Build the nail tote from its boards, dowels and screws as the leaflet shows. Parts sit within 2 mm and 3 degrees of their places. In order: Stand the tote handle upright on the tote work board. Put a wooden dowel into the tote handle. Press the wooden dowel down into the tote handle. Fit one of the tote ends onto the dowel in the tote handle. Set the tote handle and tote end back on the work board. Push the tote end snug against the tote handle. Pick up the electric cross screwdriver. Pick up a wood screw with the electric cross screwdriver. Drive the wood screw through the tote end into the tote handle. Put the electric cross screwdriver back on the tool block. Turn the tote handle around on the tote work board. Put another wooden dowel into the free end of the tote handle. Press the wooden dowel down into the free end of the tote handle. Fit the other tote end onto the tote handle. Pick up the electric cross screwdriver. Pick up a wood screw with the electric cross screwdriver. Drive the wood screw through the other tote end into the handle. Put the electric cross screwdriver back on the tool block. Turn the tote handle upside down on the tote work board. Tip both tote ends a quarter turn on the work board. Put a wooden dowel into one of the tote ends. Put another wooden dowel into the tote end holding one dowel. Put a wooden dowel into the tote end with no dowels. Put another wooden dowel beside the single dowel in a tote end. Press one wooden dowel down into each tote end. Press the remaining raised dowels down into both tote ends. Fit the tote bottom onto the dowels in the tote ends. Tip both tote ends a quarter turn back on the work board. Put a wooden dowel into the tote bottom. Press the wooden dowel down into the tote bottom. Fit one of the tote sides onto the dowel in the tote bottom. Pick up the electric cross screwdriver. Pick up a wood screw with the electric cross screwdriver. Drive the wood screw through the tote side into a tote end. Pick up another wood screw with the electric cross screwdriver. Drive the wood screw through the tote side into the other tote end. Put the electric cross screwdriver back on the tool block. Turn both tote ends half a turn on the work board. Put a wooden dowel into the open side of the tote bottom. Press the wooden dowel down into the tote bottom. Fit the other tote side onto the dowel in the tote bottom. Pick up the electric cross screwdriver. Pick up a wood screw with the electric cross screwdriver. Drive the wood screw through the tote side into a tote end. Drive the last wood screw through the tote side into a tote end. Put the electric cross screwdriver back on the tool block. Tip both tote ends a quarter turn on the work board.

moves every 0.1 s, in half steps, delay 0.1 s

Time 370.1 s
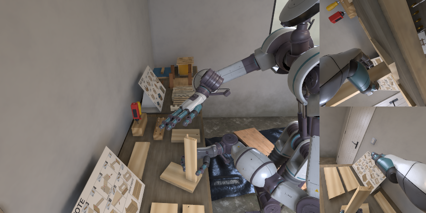C529 R519634436476594474420466450035t573628592i538677619m506690626e564641568 L523695434446508416584496445048t522476653i530408654m506408655e630685367

R482566475499504517500
R481572472499504517500e524546489
R483568476499504517500e523540490
R488560480499502514500
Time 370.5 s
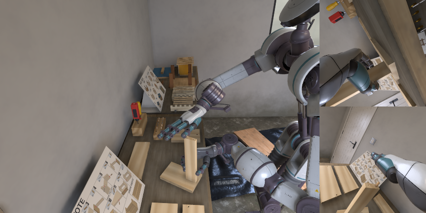C529 R515647431466591475423458452035t573628592i538677619m506690626e568649566 L523695434446509417584496445048t522476653i530408654m506408655e630685367

R493546487500502510500
R495530493
R498516499
Lt503459487i499528493m501514497
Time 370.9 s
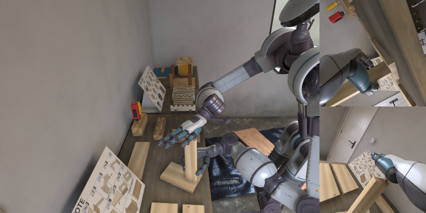C529 R513655429461588475425453453035t573628592i538677619m506690626e571655564 L523695434446509417584496445048t522476653i530408654m506408655e630685367

hold
hold
hold
hold
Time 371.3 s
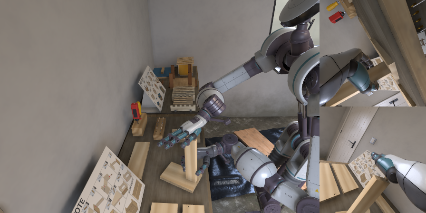C529 R513656429461588475425453453035t573628592i538677619m506690626e572655565 L523695434446509417583496445048t522476653i530407654m507408655e630685367

hold
R498496499
hold
hold
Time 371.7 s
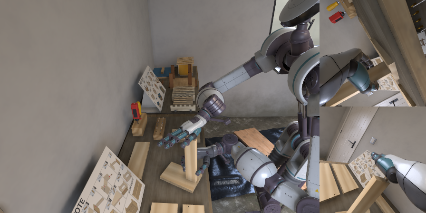C529 R513655429461588475425453453035t573628592i538677619m506690626e571655565 L523695434445508417583496445048t522476653i530407654m507408655e630685366

hold
hold
R503500500500494500500
R506500502500488500500
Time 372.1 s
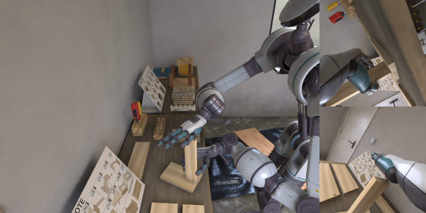C529 R513655429461588475425453453035t573628592i538677619m506690626e571655564 L523695434445508417583496445048t522476653i530407654m507408655e630685366

R509500502500480500500
R512500502500474500500
R512500502500472500500e495468545
R512500502497470500500e492462545
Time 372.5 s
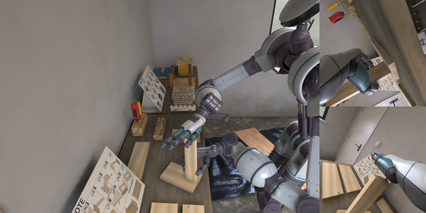C529 R515655429464588470433453442035t573628592i538677619m506690626e571652569 L523695434445508417583496445048t522476653i530407654m507408655e630685366

R512500502498470499500e492460542
R512504502498472499500e491464537
R509504502498478499500
R504510501498486499500
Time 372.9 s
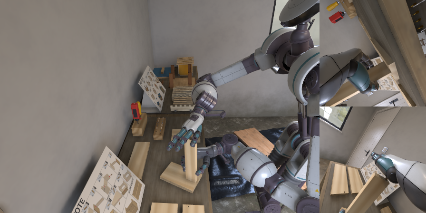C529 R518655428470588463446453431035t573628592i538677619m506690626e569645577 L523695434445508417583496445048t521476653i530407654m507408655e630685366

R502510501
R500508500
R500506500
hold
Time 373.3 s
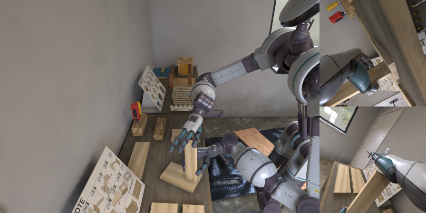C529 R518657429472588462448453429035t573628592i538677619m506690626e569643579 L523695434445509417583496445048t521476653i530407654m507407655e630685366

hold
hold
hold
hold
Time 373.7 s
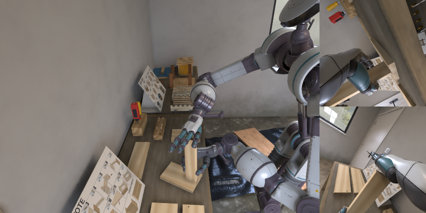C529 R518657429472588462448453429035t573628592i538677619m506690626e569643579 L523695434445509417583496445048t521476653i530407654m507408655e630685366

R500504500
R500508500
R500510500
R500510500
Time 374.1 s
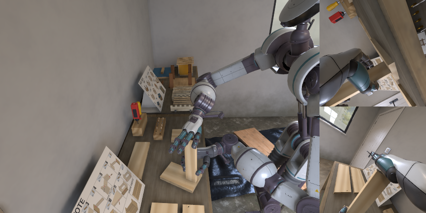C529 R518658429472588462448453429035t573628592i538677619m506690626e570644579 L523695434445509417583496445048t521476653i530407654m507408655e630685366

R501512498500498500500
R501512498
R500510500
R500510500 Lt505459487
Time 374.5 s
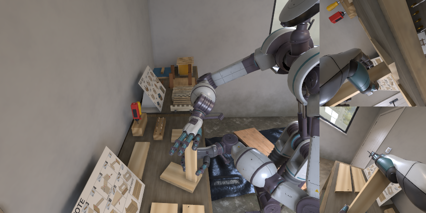C529 R519661428473588461449453428035t573628592i538677619m506690626e570645580 L523695434445509417583496445048t521476653i530407654m507408655e630685366

R500512500
R500514500
hold
hold
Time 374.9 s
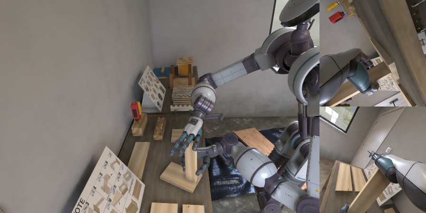C529 R519661428473588462449453428035t573628592i538677619m506690626e570645580 L523695434445508417583496445048t522476653i530407654m507407655e630685366

hold
hold
R497514500
R497518500
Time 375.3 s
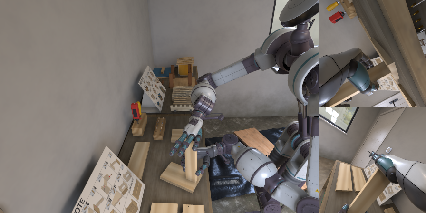C529 R519661429473588462449453428035t573628592i538677619m506690626e570645579 L523695434445508417583496445048t522476653i530407654m507407655e630685366

R498524499t499501500
R498530499
R498534499
R496540499
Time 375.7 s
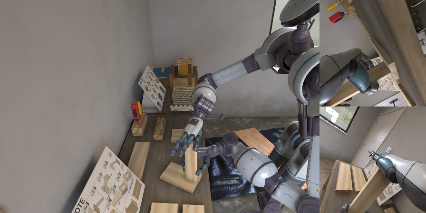C529 R519662429472588462449453428035t573628592i538677619m506690626e571645579 L524695434445508417583496445048t522476653i530407655m507407655e630685366

R496544499t499500500
R494546498t500500501
R494548498t499500500
hold
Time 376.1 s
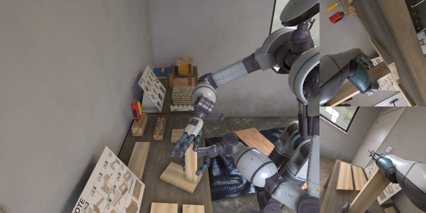C529 R519662429473589463449454428035t574628592i538677619m506690626e571645579 L524695434445508417583496445048t522476653i530407655m507407655e630685366

Rt499500500
R490548500t497501501
Rt496501501
hold
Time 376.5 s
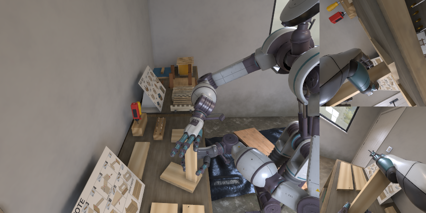C529 R520662429473589463449454427036t574628592i538677619m506690626e570645579 L524695434445508417583496445048t522475653i530407655m507407655e630685366

hold
R490546497
Rt498501500 Li499530492m500516495
Rt497501500
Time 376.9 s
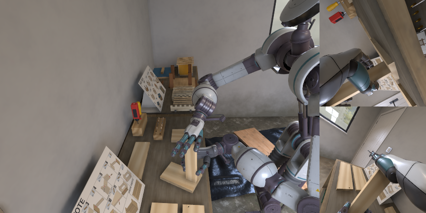C529 R520663429471588463449453428035t573628592i538677619m506690626e571647579 L524695434445508417583496445048t522475653i530407655m507407655e629685366

R490542497498500496500
hold
R494504498500500500500t497501500
R493516497500500497500t496502500
R491528495497500495500
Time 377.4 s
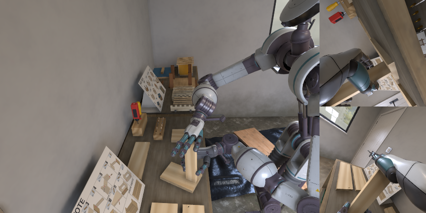C529 R520663429471588463449453428035t571628592i538677619m506690626e571647580 L524695434445508417583496445048t522476653i529407655m506407655e629685366

R496520502t498501500
R497504507t498501500
R495478506
R498452506e484466510
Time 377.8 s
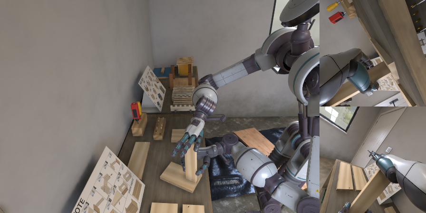C529 R520663429471588463449453428035t572628592i538677619m506690626e572647579 L523695434445509417583496445048t522476653i529407655m506407655e629685366

R504432508t500500501e480456512
R508430509t499500500e481456511
R509444508t501499500e485466506
R505462504
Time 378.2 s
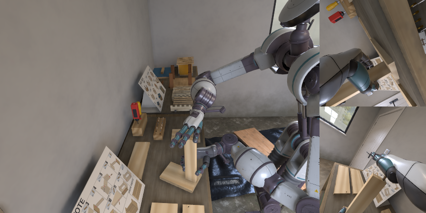C529 R520651430472588462448453428035t573628592i538677619m506690626e568640581 L523695434446509417584496445048t522476653i529407655m506407655e629685367

R502484501t498501500
R500496500
hold
hold
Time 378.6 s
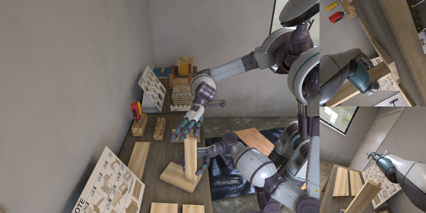C529 R521645431473588462448453428035t573628592i538677619m506690626e567637582 L523695434446509417584496445048t522476653i529407655m506407655e629685367

hold
hold
R500506500
R502506501
R502506501
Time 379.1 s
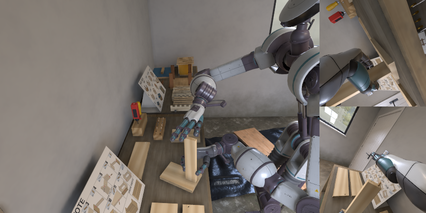C529 R521645431473588462448453428035t572628592i538677619m506690626e567637582 L523695434446509417584496445048t522476653i529407655m506407655e629685367

hold
R500502500
hold
hold
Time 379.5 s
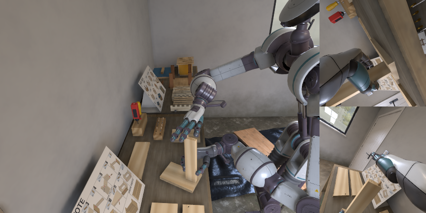C529 R521646431473588462448453428035t572628592i538677619m506690626e567637582 L523695434446509417584496445048t522476653i529407655m506407655e629685367

hold
Lt503460487i500529492
hold
hold
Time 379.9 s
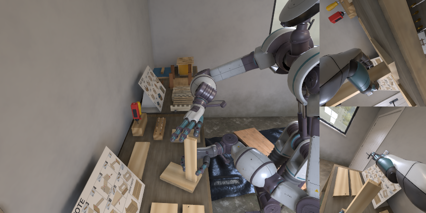C529 R521646431473588462448453428035t572628592i538677619m506690626e567637582 L523695434446509417584496445048t522476653i529407655m506407655e629685367

hold
hold
hold
hold
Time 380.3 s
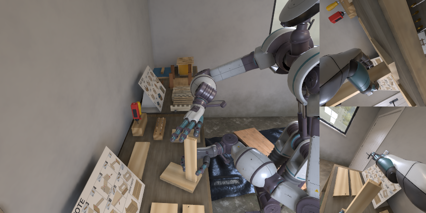C529 R521646431473588462448453428035t572628592i538677619m506690626e567637582 L523695434446509417584496445048t522476653i530407655m506407655e629685367

R500514500
R497528500
R496546499
R491550498499500502500
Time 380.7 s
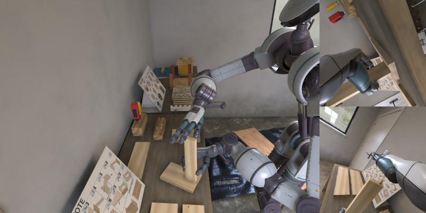C529 R521649431473588462448453428035t572628592i538677619m506690626e568639582 L523695434446509417584496445048t522476653i530407655m506407655e630685367

R494550498
R496540499
R500526500
R500516500
